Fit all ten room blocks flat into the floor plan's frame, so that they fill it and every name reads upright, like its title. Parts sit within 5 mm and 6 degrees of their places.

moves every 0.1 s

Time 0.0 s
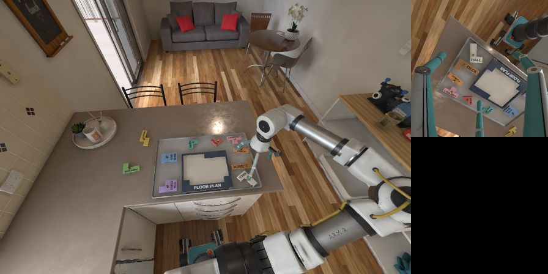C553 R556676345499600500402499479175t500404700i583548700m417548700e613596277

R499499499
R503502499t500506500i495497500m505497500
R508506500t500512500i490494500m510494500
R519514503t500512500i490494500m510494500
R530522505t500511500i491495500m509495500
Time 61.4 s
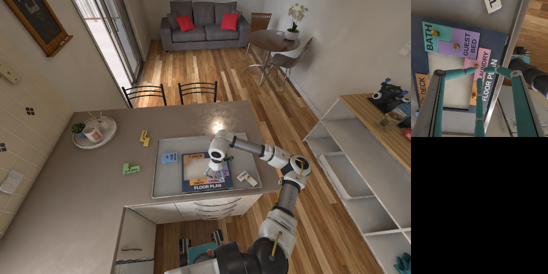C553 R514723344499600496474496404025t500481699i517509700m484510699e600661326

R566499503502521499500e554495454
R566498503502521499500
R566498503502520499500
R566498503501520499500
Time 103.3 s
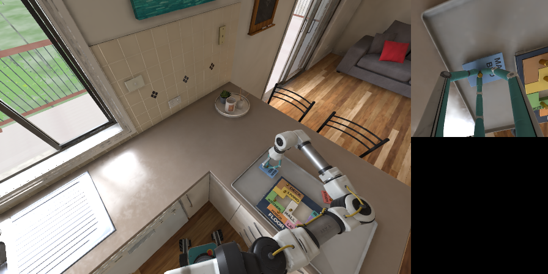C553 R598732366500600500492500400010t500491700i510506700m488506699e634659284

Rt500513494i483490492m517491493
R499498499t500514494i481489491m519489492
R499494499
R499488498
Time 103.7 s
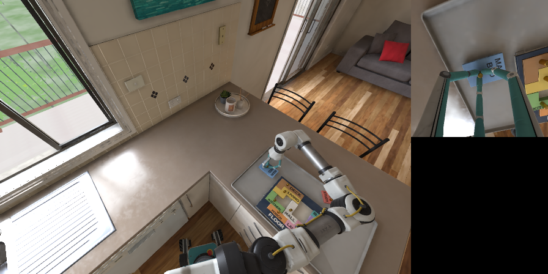C553 R598732366500600500492500400007t500493698i509505699m489506699e634659284

R501475492i482490492
R505464484501498500500
R512464466500490500500
R519471451500480499500
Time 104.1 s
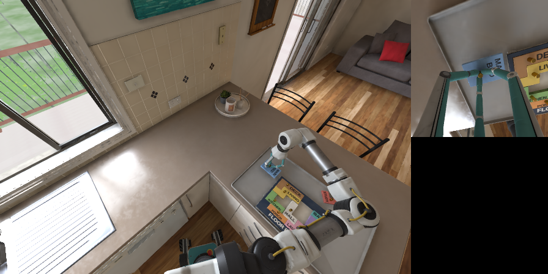C553 R599723362500600501494501400007t500493698i509506699m489506699e635657280

R523484440499470499500e517496442
R524492438499464499500e515499437
R523497440499461500500
R522498444499460500500
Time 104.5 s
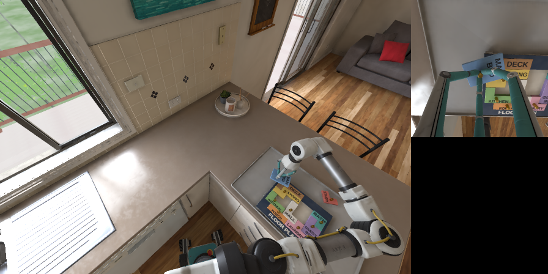C553 R607719344501600501530500405007t500493698i509506699m489506699e640656261

R521499446499460500500
R520499448499460499500t500511496i481490492m519490492e501501442
R519499449499460499500e498503443
R519499448499460499500
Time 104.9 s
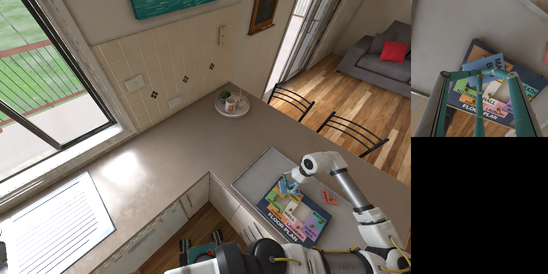C553 R615720327501600501569500428007t500493698i509506699m489506699e641657242

R521499446499460499500
R522498444499460499500e487501437
R523498441499462499500e483503434
R522499442499465500500e480505436
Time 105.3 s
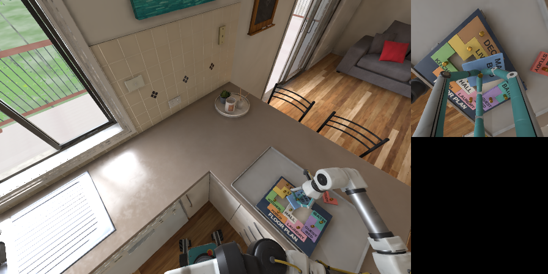C553 R622719309502600501593498464007t500493698i509506699m489506699e637656221

R518502452499473500500e481504447
R512506465499481500500e485503462
R506508481499489500500e492504481
R503507492i481490491m520491491
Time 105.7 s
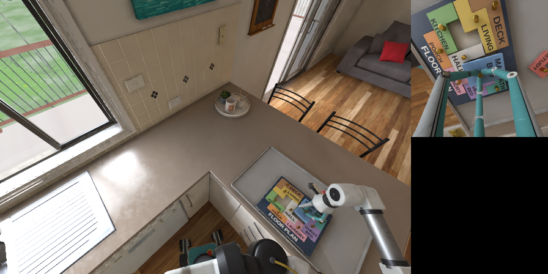C553 R628721296502600501599499489007t500493698i509506699m489506699e632658207

R500504498
R500502500500499499500
hold
hold
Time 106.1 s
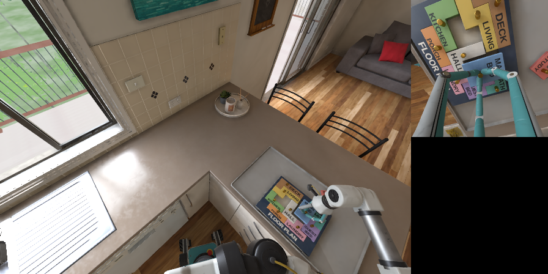C553 R628723296502600501600498492007t500493698i509506699m490506699e632659207

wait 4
R498499501
Ri480491491m519491492
hold
hold
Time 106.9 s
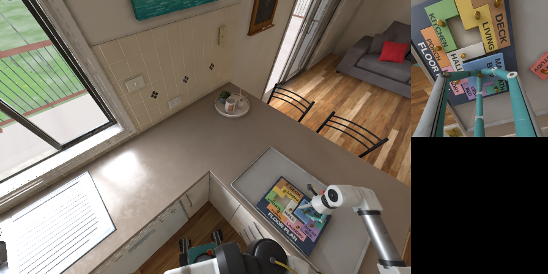C553 R628723297502600501600498492007t500493698i509506699m490506699e632659207

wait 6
R498500500500499499500
R496501500t500510497i479491491
R495504501500498498500
R495506501500498498500
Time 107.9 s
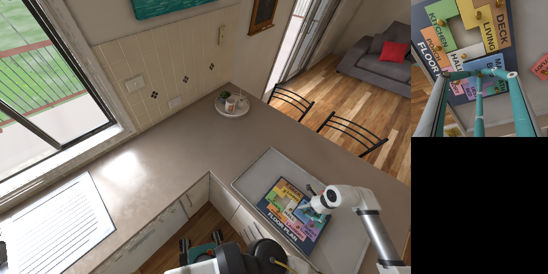C553 R627724297503600501600497493007t500493699i508506699m489506699e632659207

R497508501500498498500
R498508500
R499507500
R499506500
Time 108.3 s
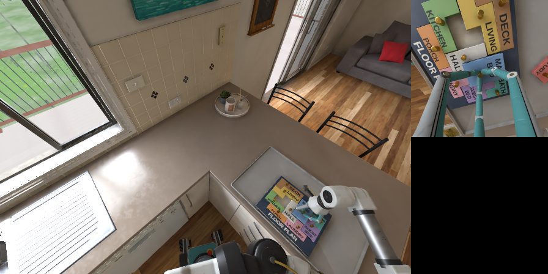C553 R627727297505600501600495494007t500493699i508506699m489506699e632658207

R499505500
R499505500
R499505500
R498505500
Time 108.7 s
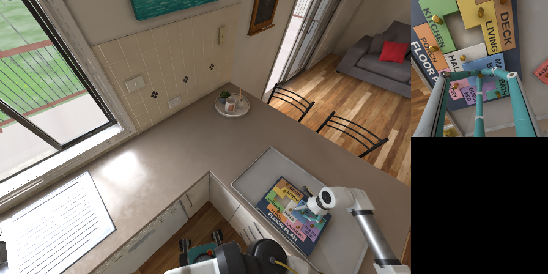C553 R627729297505600501600496494007t500493699i508507699m489506699e632658207

R498505500
R498504500
R499503500i480490491m522491491
hold
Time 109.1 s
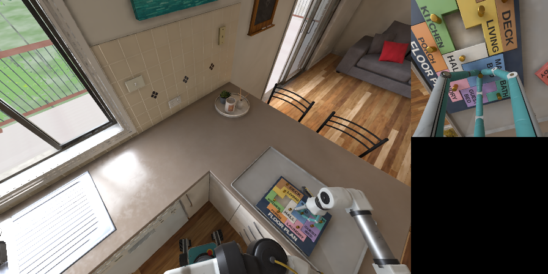C553 R627731297505600501600495495007t500493699i508507699m489506699e632659207

hold
R499499500
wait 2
R499498500t500505498i490495496m511496496
R499497500t500501500i500500501m500500501
R499496500t500499500i501500500m499500500
R499495500t500498500i501501500m499501500
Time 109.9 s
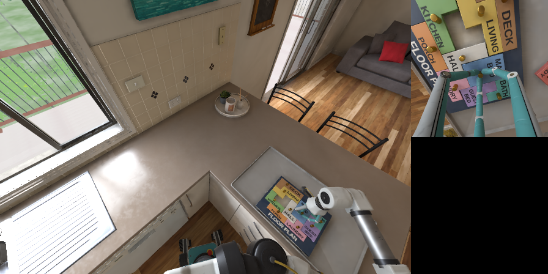C553 R627731297505600501600495494010t500492699i510507700m488507700e632658207

R499493500t500498500i501501499m499501499e500503501
R499491500t500497500i502501500m498501500e500503501
R498488500t500492500i505502500m495503500e500502501
R499486500t500492500e501499504
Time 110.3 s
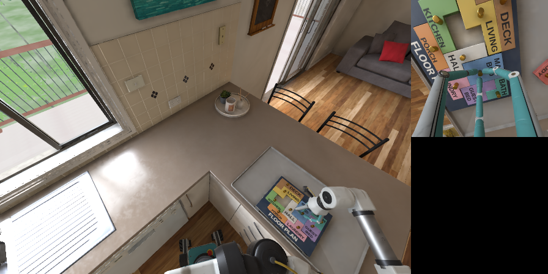C553 R627728296505600501600495494017t500487699i513509699m485509699e632658207

R504484502m498501500e502498505
R512485505500501500500i502500500m501499500e503498506
R529489511e505499511
R545493517500502501500e508499520
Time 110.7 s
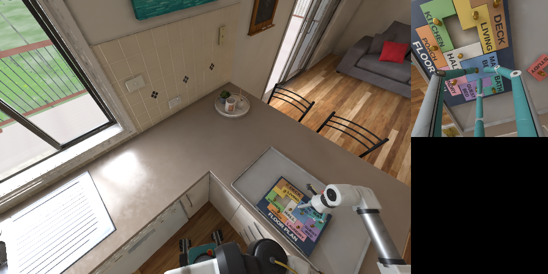C553 R631724298504600501600496494024t500482699i516509700m484509699e633658208

R559497522499503501500e511499527
R566499524499504502500e512499530
R568499525500504502500e512499534
R568499526500504501500e512499538
